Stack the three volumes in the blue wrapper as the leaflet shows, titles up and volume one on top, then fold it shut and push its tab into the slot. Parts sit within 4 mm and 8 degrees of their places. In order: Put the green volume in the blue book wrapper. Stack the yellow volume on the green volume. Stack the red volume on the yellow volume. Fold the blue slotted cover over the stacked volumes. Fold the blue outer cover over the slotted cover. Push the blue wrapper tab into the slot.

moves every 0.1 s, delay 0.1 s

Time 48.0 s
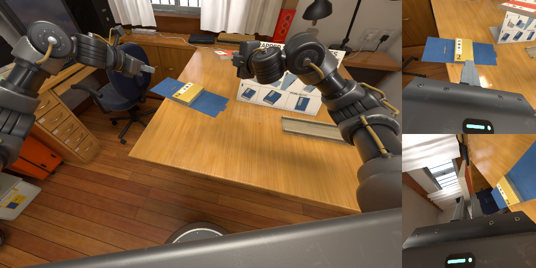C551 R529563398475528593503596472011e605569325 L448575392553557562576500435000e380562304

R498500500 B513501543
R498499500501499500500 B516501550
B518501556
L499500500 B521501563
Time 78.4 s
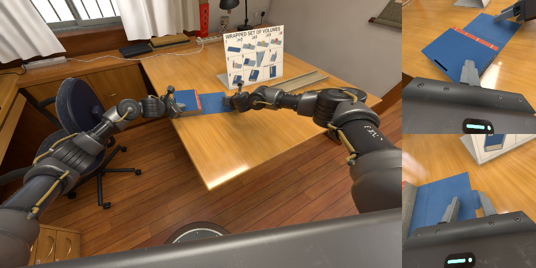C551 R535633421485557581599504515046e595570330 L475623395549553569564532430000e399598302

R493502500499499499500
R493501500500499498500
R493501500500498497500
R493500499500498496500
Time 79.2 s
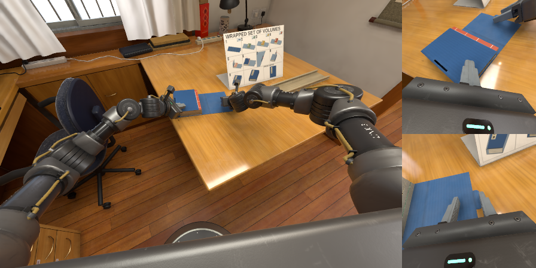C551 R533632420490557582599494516045e592568331 L475623395549553569564532430000e399598301

R499499501e499496501
R501501501500500500500
R502501501
hold
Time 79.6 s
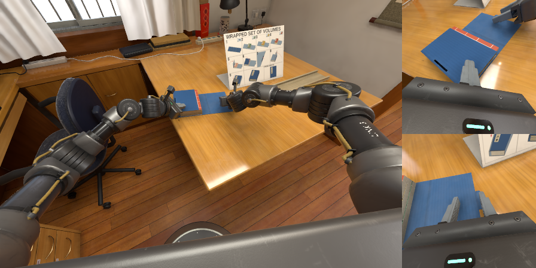C551 R533631420492557582598491516045e590567332 L475623395549553569564532430000e399598301

R502501495499500503500
R503499485499500508500
R504498477498500512500
R505497474498500513500
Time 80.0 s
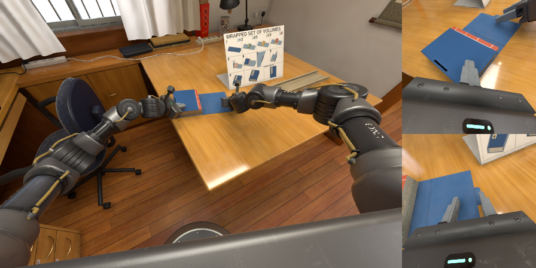C551 R534631416488557581599498516045e594567331 L475623395549553569564532430000e399598301

R504500480498499511500
R502505490
R499508498
R497510500
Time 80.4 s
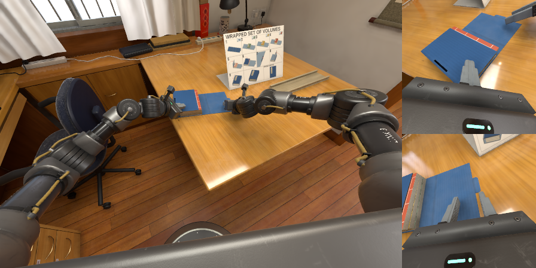C551 R535631409481557580598510517045e604568326 L475623395549553569564532430000e399598301

R495508500
R492505500
R490502500
R492500500499500501500
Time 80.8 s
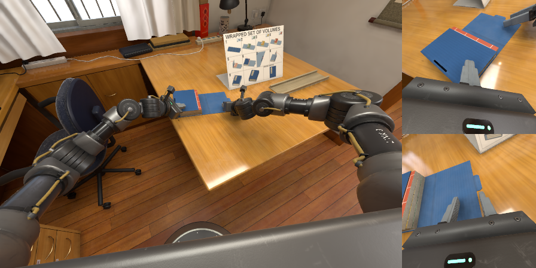C551 R533632409481556580598510516046e602570327 L475623395549553569564532430000e399598301

R494492500
R494482500
R490472499
R485465499e496479506
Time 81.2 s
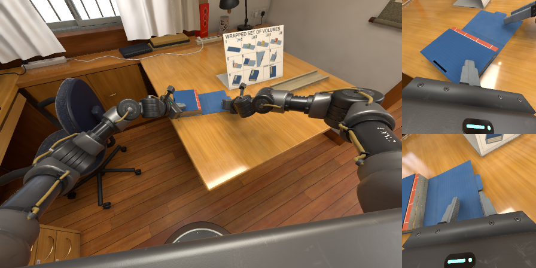C551 R532628409482557580598510515046e602568327 L475623395549553569564532430000e399598301

R478461498
R470461497
R462463495
R454468494
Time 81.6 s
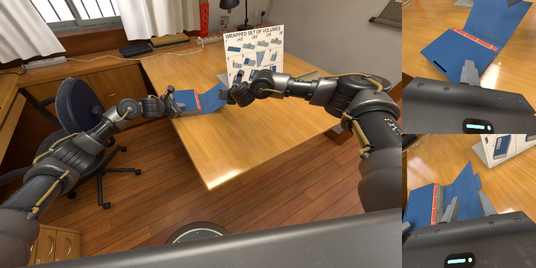C551 R525612408482556581598510515046e599560330 L475623395549553569564532430000e399598301

R465473495
R492479500
R514486504
R515491504
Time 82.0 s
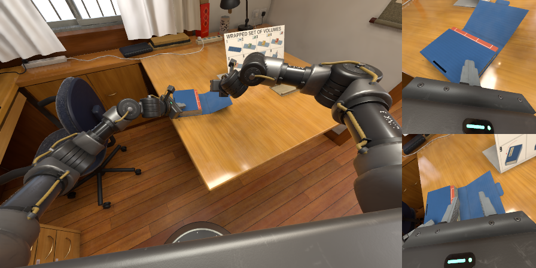C551 R518601406481557580598510516045e591554333 L476623395549553569564531430000e400598301

R506498501
hold
R499501501 L499508500
R499501502 L499508500
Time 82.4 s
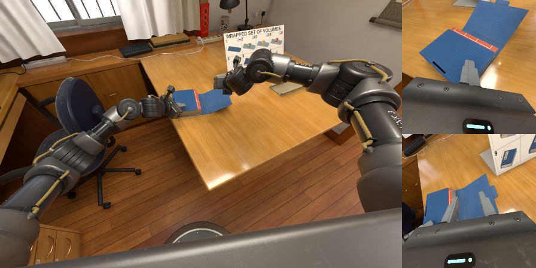C551 R520600407481557580598511516045e594553332 L476623395549553569564532430000e399598301

hold
R507506507500500497500
R521515518501500493500
R531524526502500490500
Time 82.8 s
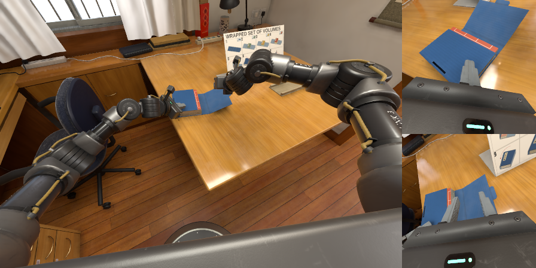C551 R522601409482557580598508516045e594553332 L475623395549553569564532430000e399598301

R533530529502500489500e503508498
R526533526501499490500e498508500
R516533521501499493500
R507529514501500496500
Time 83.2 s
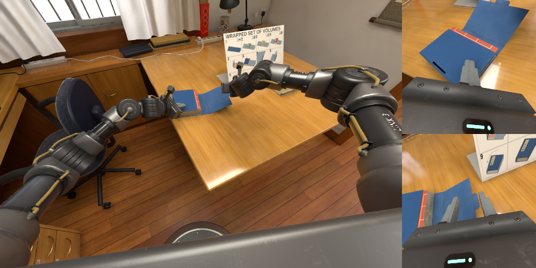C551 R533613419490558581598494517045e595556332 L475623395549553569564532430000e399598301

R502523507
R499518502
R499517500
R499513500
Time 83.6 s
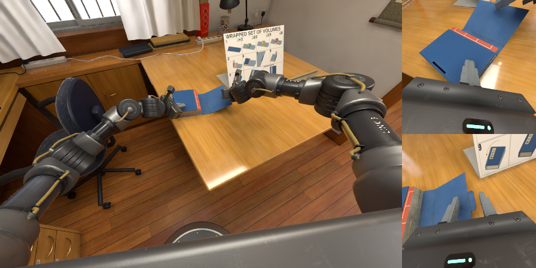C551 R534621421491557582598492516045e593561332 L475623395549553569564532430000e399598301

hold
hold
hold
R497502500
R494503500
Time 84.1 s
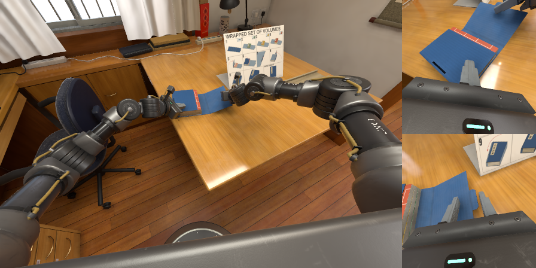C551 R534624421491557582598492516045e592563332 L475623395549553569564532430000e399598301

R495506500
R498508501
R499511501
R499511501
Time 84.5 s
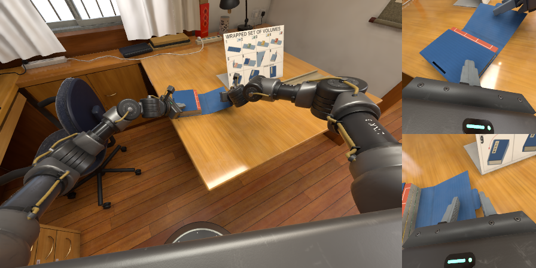C551 R533625421492557582598492516046e591564332 L475623395549553569564532430000e399598301

R498512500
R497512500
R496511500
R495509500
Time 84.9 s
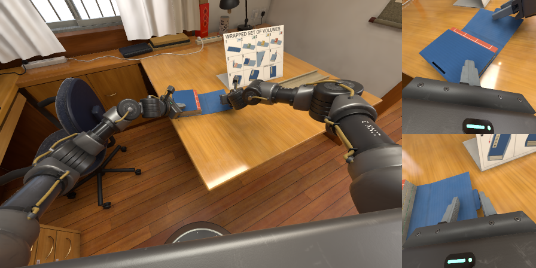C551 R533629421492557582598492516046e591566332 L475623395549553569564532430000e399598301

R495506500
R496505500
hold
hold
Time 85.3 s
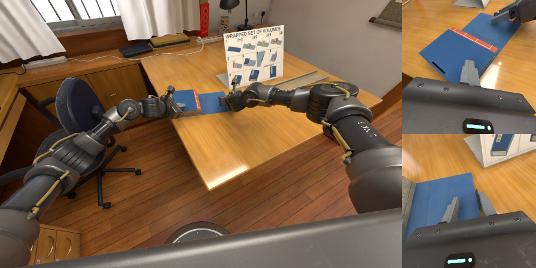C551 R531631421491557582598492516045e589567332 L475623395549553569564532430000e399598301

hold
hold
hold
R498501501501500495500
